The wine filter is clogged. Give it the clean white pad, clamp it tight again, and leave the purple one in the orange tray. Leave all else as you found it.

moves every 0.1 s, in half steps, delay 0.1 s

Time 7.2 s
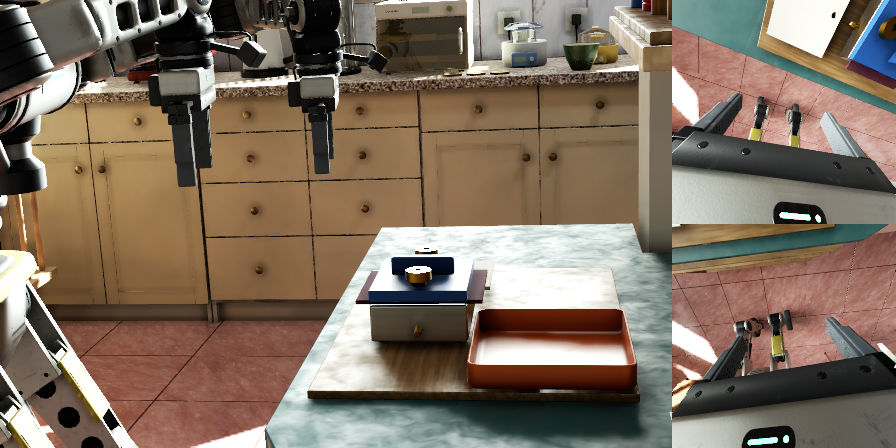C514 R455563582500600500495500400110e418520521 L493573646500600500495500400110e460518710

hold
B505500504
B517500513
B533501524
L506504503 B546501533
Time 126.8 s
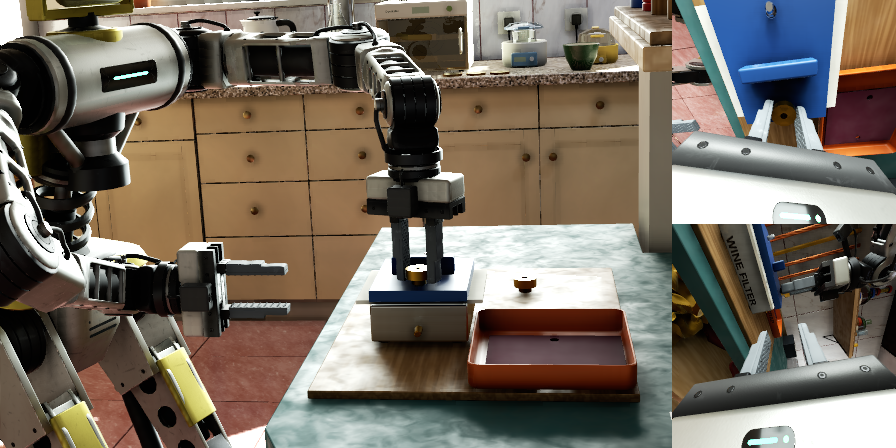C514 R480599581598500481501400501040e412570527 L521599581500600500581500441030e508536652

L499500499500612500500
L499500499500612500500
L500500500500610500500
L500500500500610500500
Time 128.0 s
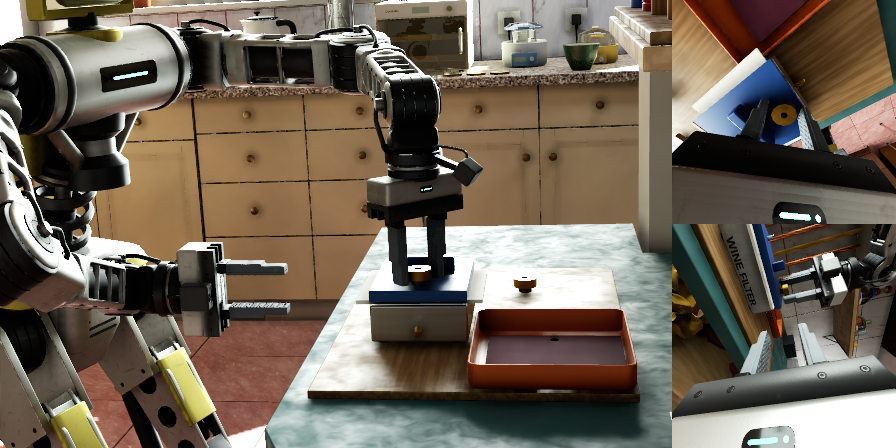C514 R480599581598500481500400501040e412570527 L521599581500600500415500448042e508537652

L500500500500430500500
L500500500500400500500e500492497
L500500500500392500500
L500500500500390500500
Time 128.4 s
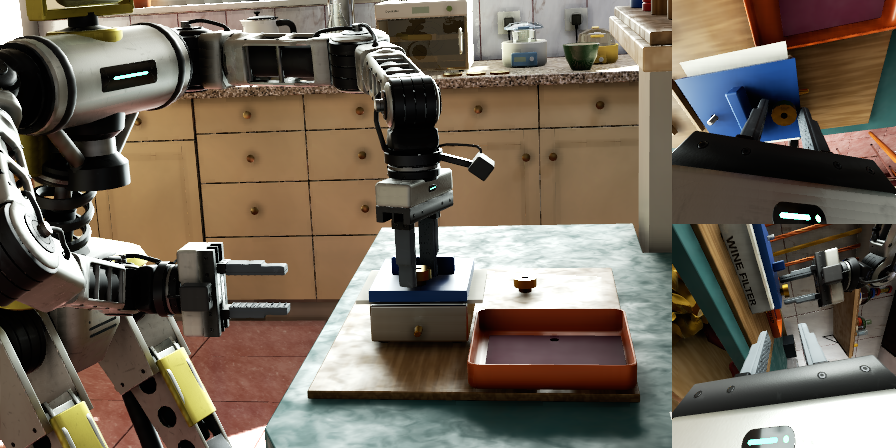C514 R480599581598500481500400501040e412570527 L521599581500600500464500407042e508536651

L500500500500388500500
L500500500500388500500
L500498500500390500500
L500500500500390500500
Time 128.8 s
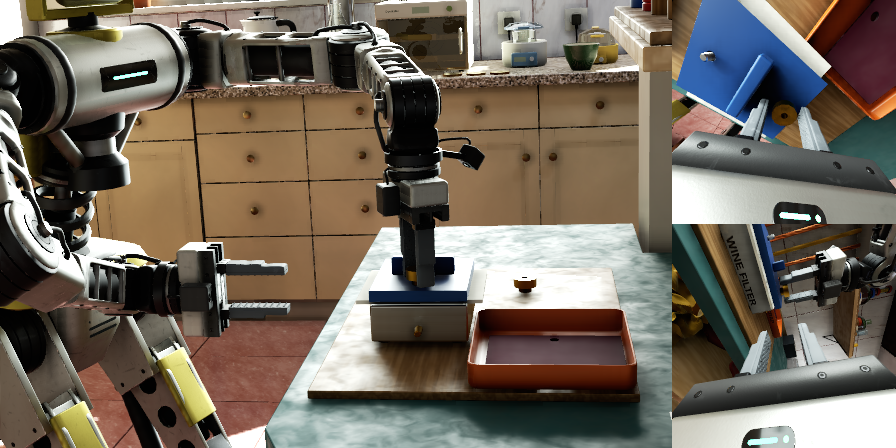C514 R480599581598500481500400501040e412570527 L521599581500600500536500407042e508536651

L500500500500390500500
L500500500500390500500
L500500500500390500500
L500500500500390500500
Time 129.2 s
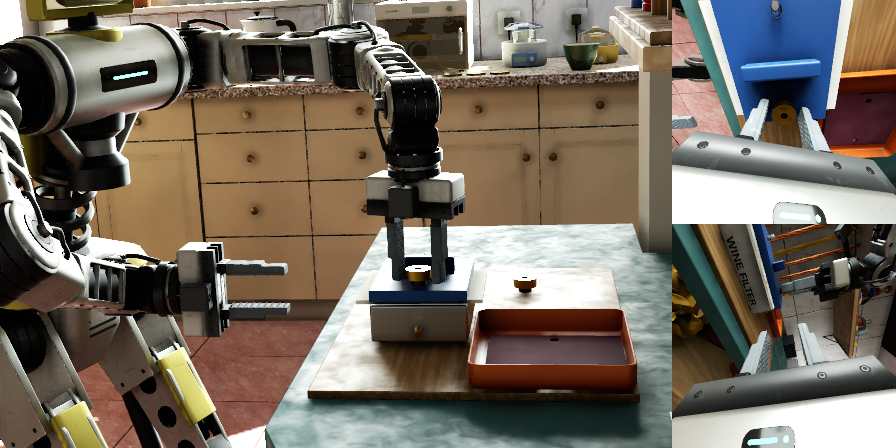C514 R480599581598500481500400501040e412570527 L521599581500600500593500463042e508536651

L500500500500390500500
L500500500501388499500
L500500500501388499500
L500500500499390499500
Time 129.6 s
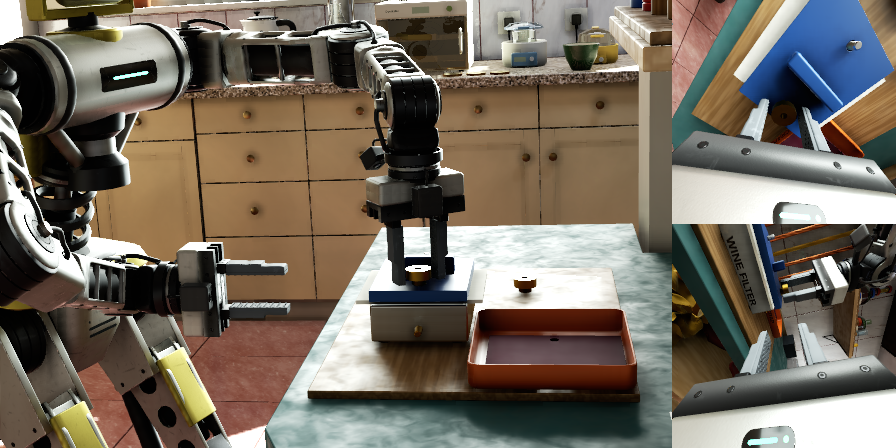C514 R480599581598500481500400501040e412570527 L521599581500600501589500545042e508535651

L500500500499390499500
L500500500500390500500
L500500500500390500500e497490497
L500500500500390500500
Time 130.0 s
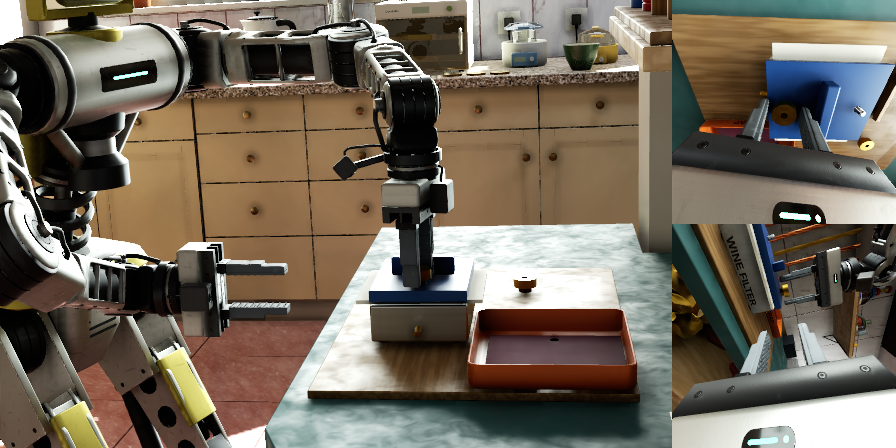C514 R480599581598500481500400501040e412570527 L521599581500600500527500596042e508535651

L500498500500390500500
L500500500500388500500
L500500500500388500500
L500500500500390500500
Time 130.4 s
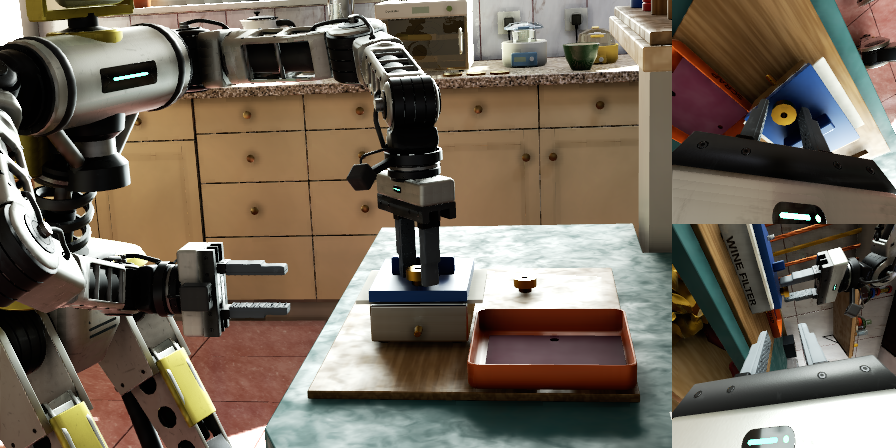C514 R480599581598500481500400501040e412570527 L521599581500600500447500585042e508533651

L500500500500390500500
L500500500500414500500
L500500500500458500500
hold
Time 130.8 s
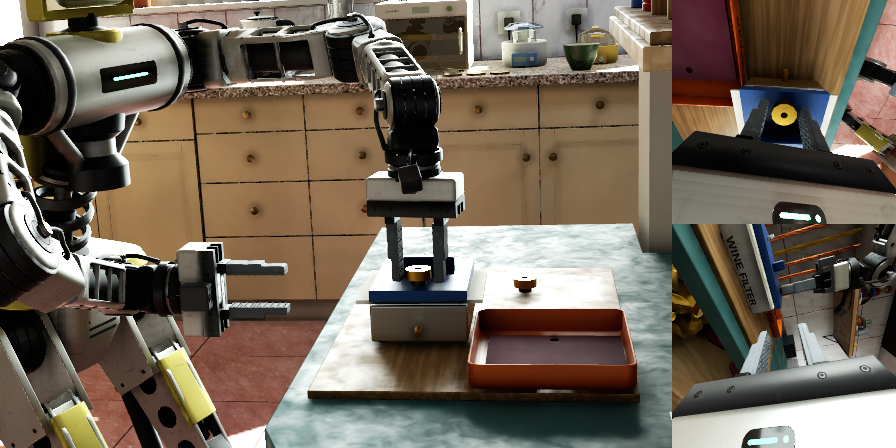C514 R480599581598500481500400501040e412570527 L521599581500600500405500531042e508533651

hold
L499500499500502500460
L500500500500502500460
L500500500500500500465
